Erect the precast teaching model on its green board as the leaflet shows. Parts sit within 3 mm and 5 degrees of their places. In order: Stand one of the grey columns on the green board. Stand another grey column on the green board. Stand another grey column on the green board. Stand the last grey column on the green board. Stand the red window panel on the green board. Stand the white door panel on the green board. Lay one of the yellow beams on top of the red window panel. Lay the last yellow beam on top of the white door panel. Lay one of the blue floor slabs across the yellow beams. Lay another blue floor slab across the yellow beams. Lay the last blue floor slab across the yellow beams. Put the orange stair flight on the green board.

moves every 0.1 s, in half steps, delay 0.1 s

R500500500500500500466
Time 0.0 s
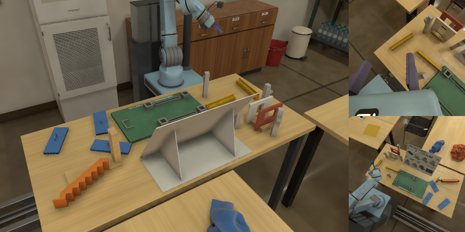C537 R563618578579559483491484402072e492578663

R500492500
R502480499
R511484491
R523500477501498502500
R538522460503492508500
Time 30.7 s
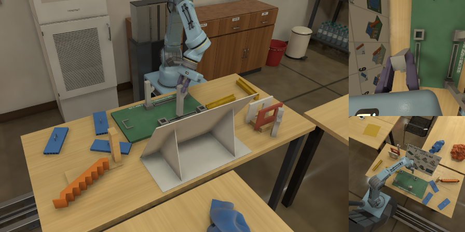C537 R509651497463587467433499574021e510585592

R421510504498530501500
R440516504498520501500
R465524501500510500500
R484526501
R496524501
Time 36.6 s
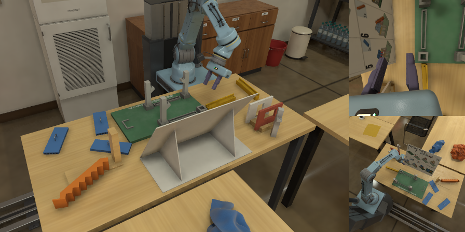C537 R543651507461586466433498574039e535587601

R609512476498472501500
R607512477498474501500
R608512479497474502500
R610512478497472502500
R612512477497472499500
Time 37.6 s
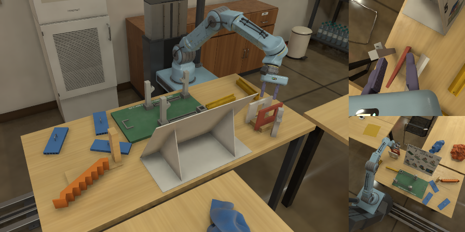C537 R603657495482583448405499532039e559604587

R571518477497488499500
R541522478499494498500
R514524481
R500514488
R498504497
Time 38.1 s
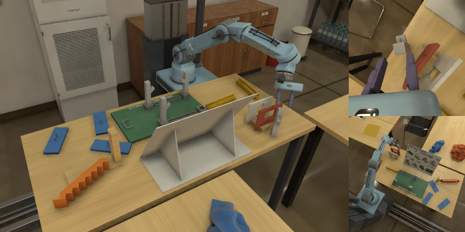C537 R615663490486583446403500524039e569617580

hold
hold
R497512492500498500500
R496522486498496501500
R496528483
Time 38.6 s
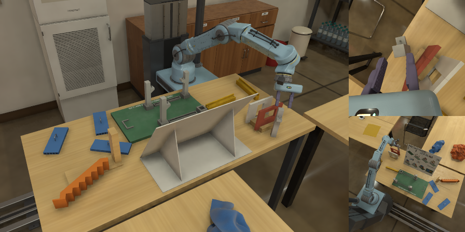C537 R615665489487583446403500523039e568617579

R497524485500500500493
R498520487
R501514487
hold
hold
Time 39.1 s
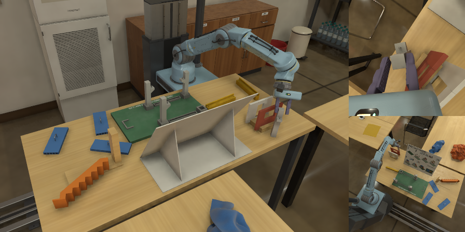C537 R615670485487583446403499523032e569621576

hold
R500500500500500500481
hold
hold
hold
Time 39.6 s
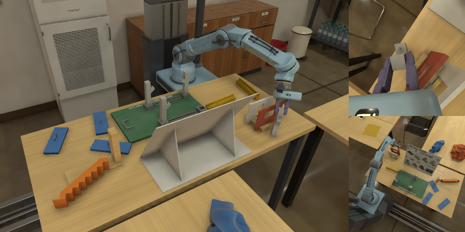C537 R615670485487583446403500523022e569621576

hold
hold
R500494500
R500486500
R500474500
R500466500
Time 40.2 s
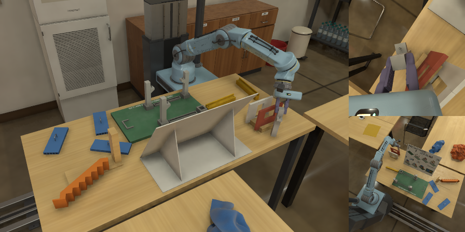C537 R615669485487583446403499523021e569621576

R501472502
R501486502
hold
hold
R501488494
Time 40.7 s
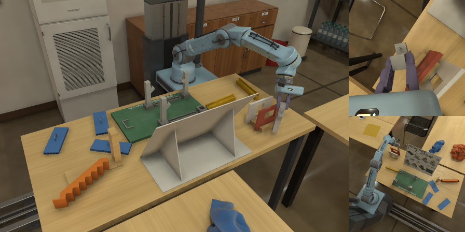C537 R615663486487583446403499523021e569621577

R502478489
R498480489500502500500
R487488492500508500500
R471496493500518500500
R460502493500526500500
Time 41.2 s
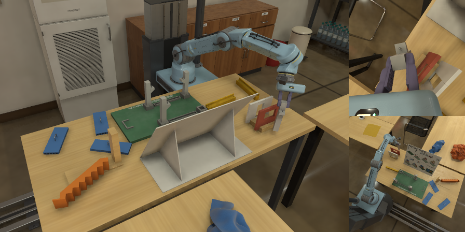C537 R614660483485583446403499525021e571624575

R451500491500526500500
R448494491500524500500
R450488500500528500500
R455486508498530501500
R463486513498530501500
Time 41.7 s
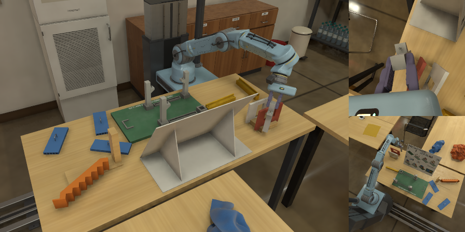C537 R601659482473583451412499548021e569625574

R466488513500524500500
R464494521500518500500
R455494537500514500500
R446494552500512500500
R435494562500514500500e446414552
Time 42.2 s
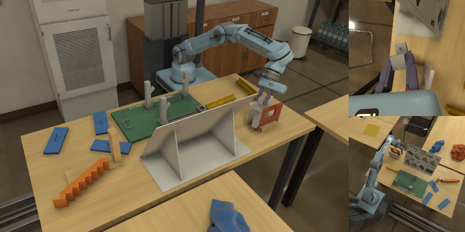C537 R589656488463583458425500566021e562611581

R425494568500516500500
R418496568502518499500
R417496567502518499500
R413496564500518500500
R412496563500518500500
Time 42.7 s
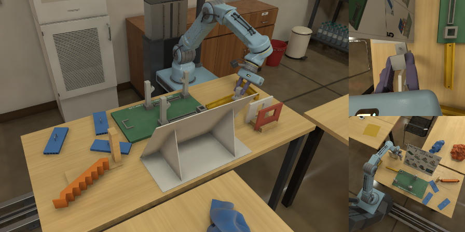C537 R570655504458583463434500575021e551595593

R410496559500518500500
R410498557500516500500
R412498556500514500500
R427502546500510500500
R445508534
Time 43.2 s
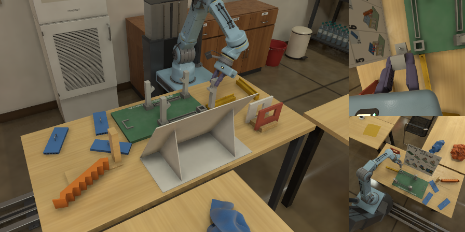C537 R546654520453583469446500584021e539584607

R472516519
R490520507
R498514501
hold
hold
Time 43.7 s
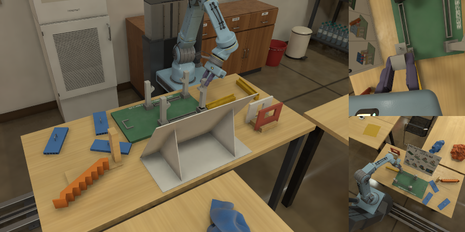C537 R538658525452583470448500585021e536582611

R502504499503502501500
R502510499
R502512499
R500508500
R500510500
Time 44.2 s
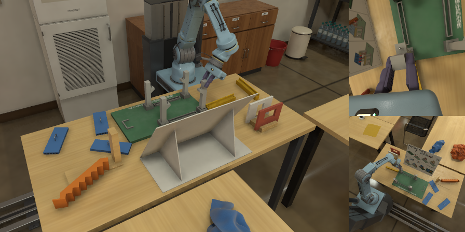C537 R539660525451583472449499586021e536583609

R500514500
R500518500
R500520500
R500518500
R500512500
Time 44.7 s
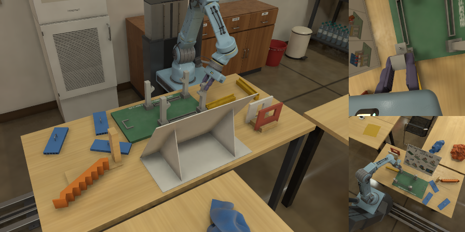C537 R539664525451583472449499586021e537584608

hold
hold
R500502500500500500514
R500502500500500500512
hold
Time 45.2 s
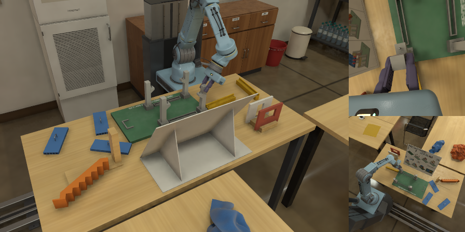C537 R539666525452583472449499586032e537584607

hold
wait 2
R499498503
R502496506
R509484511
R518470512
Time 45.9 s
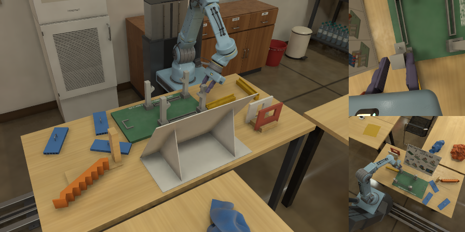C537 R539665526451583472449499586033e537584608

R520464513
R524466511
R531474504
R544486495
R568500484502500499500
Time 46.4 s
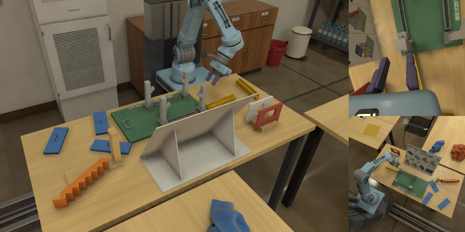C537 R547657528452583472449499586033e539583611

R588508473501500497493
R599512468501500497500
R601514467502500499500
R602514466503500498500
R599514466
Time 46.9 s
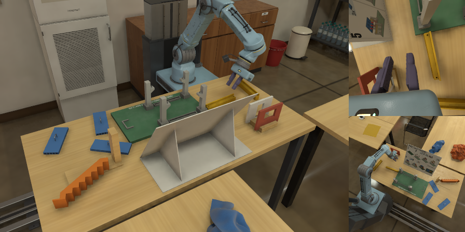C537 R571659521453584473449499586026e549590601

R601514467501500497500
R602514466501500497500
R601514465501500497500
R598514467501500497500
R583512474501500497500
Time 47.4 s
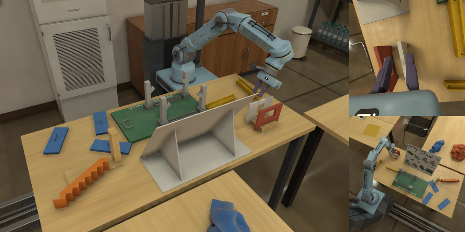C537 R601663511455586475449499586026e571611587

R567508478501500497500
R558506479
R548512483
R534516487502500499500
R516520487
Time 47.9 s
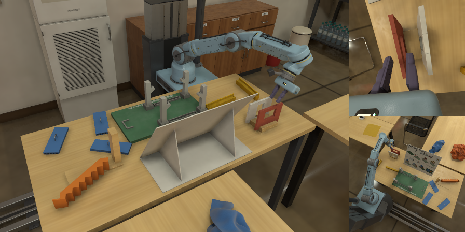C537 R614666507456586475449499586026e582628581

R503526486
R498516489
R499506496
hold
hold
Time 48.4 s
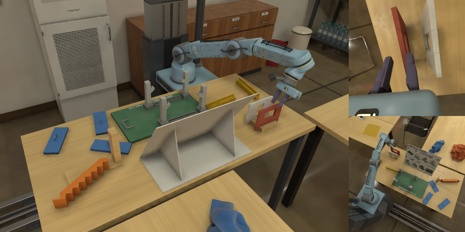C537 R616670505457587476449499586026e584637578

R492514496498498501500
R486526493
R483528492
R487528492499500498493
R490522492
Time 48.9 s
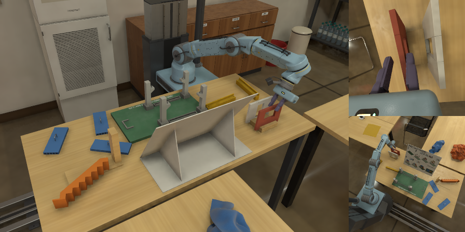C537 R612676503457586475448499586026e581632578

R494516492
hold
R499504498
hold
R499500498500500500481
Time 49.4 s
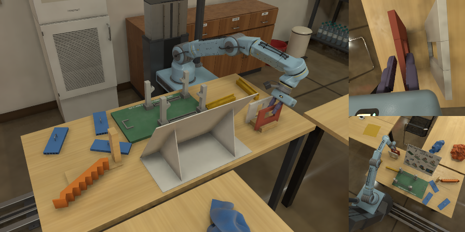C537 R612678502457587474448500586019e581632577

hold
hold
hold
hold
hold
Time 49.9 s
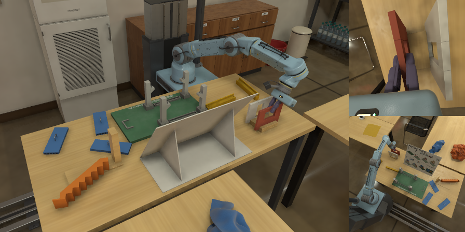C537 R612678502457587474448500586010e580632577

R500494500
R500484500
R501474502
R501466502
R500470500
hold
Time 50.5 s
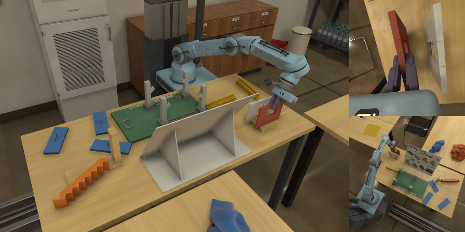C537 R612672502457587474448500586009e581633578

hold
hold
hold
R494472506
R486444512
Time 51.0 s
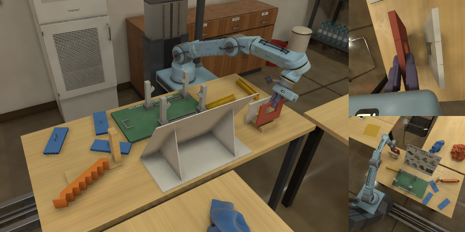C537 R612671502457586474448500586009e581633577

R470418513
R457414507
R450424500
R446442495
R432456499
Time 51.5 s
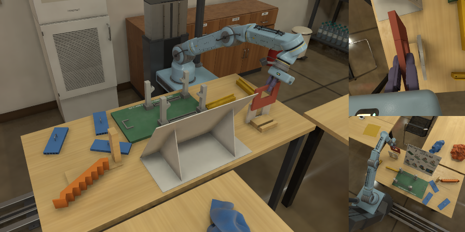C537 R602651503457587474448500586009e576622580

R418456506
R404460511
R400468511e421426533
R393472513
R392474511
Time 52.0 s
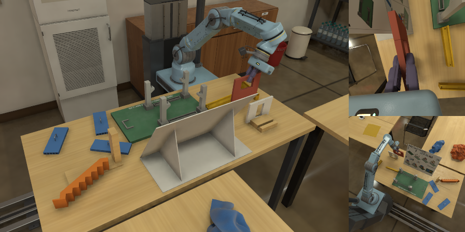C537 R578641504457586474448500586009e559603587

R392478511
R392482511
R393482513
R395480512
R392482511
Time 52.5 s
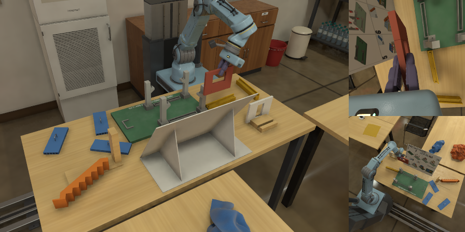C537 R548636507457587474448500586009e542591596

R392486511
R395496512
R401504510
R426520508
R456536505
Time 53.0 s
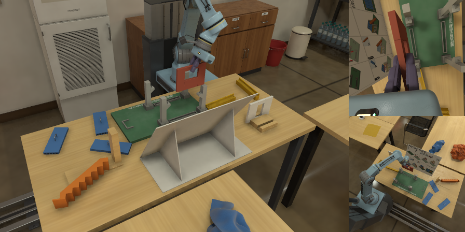C537 R519636510457587474448500586009e528584604

R479562502
R493584500
R500600500
R502602499
R502590499
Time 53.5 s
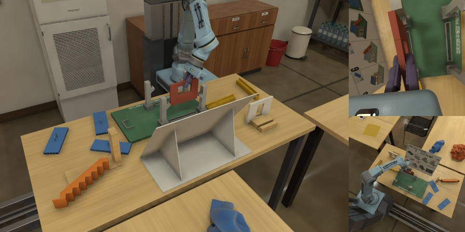C537 R516656510457586474448500586009e528585602

R502572499
R501548502
R501530502
R501512502
hold
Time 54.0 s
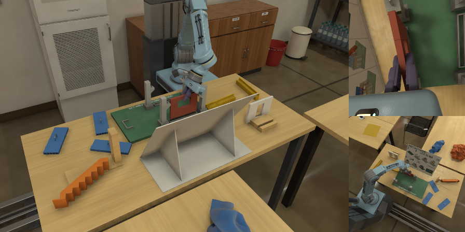C537 R516671510457587474448500586009e529589596

R498498501
hold
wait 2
R500504500
R500508500
R499510498
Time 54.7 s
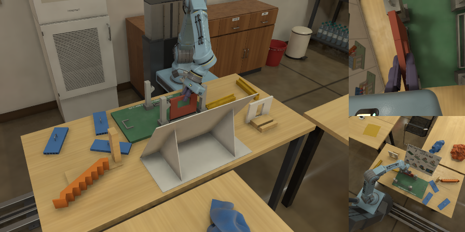C537 R516671510457587474448500586009e529589596

R500508500
R500510500
R502512499
R500512500
R500508500
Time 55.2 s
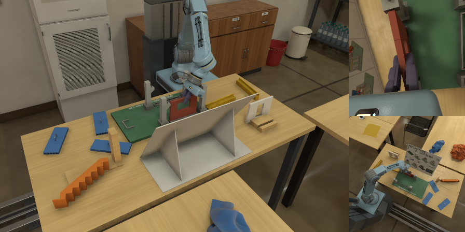C537 R516675510457587474448500586009e529590594

R500504500
hold
hold
R500500500500500500514
R500500500500500500511
hold
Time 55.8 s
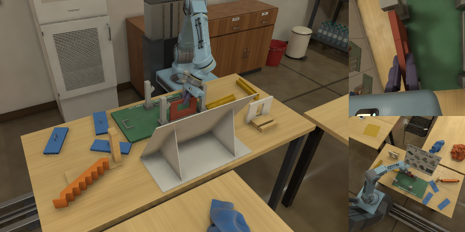C537 R516676510457587474448500586010e529590594

hold
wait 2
R499500503
R502496506
R507482510
R515470512
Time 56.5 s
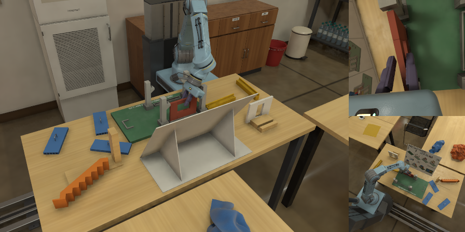C537 R516675510457587474448500586021e529589595

R518462512
R519456511
R514448510
R512442507
R522448505
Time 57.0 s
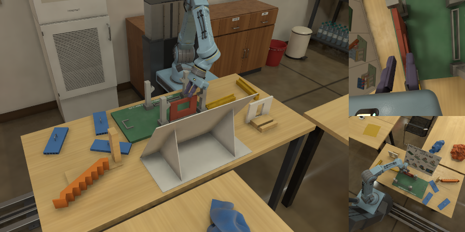C537 R521664513457586474448500586021e530586601

R538460504
R565474505
R590488505500500500505
R606500504
R603508504
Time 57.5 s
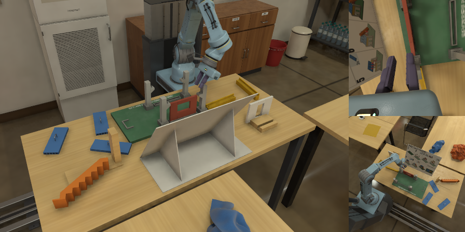C537 R537655515457587474448500585023e536586603

R603512504
R605516503
R606516504
R603516504
R605516503
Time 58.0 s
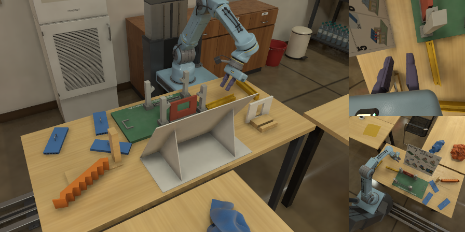C537 R563658516457587474448500586026e546590599

R605516503503500501500
R606516504
R603516504500500500500
R600516503
R598516503
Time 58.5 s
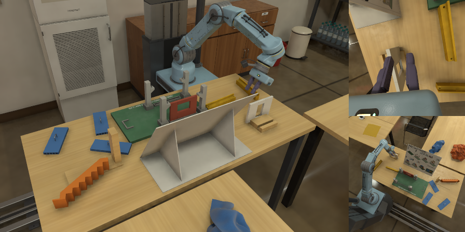C537 R591662518457587475448499586026e563601593

R578518502
R554522498
R520524494
R500524493
R495514496
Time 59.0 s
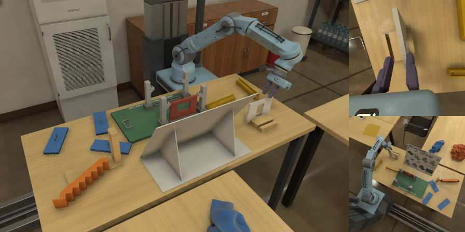C537 R609668518457587475448499586026e575612590

hold
hold
hold
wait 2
R492514496
R485526491
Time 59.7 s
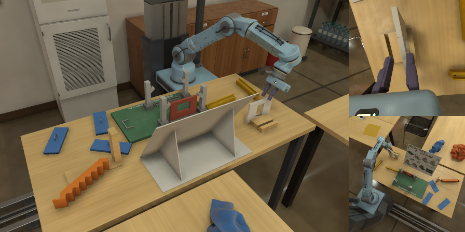C537 R608670517457587475448499586026e574612589

R483530489
R486528493500500500493
R490524492
R492518491
hold
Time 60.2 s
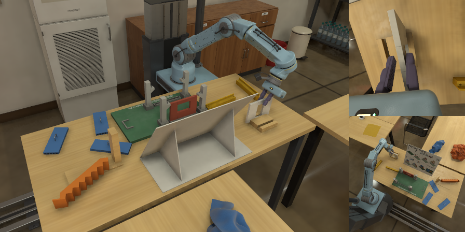C537 R604677515457587475448499586019e573613587

R499502498
R500500500500500500481
hold
hold
hold
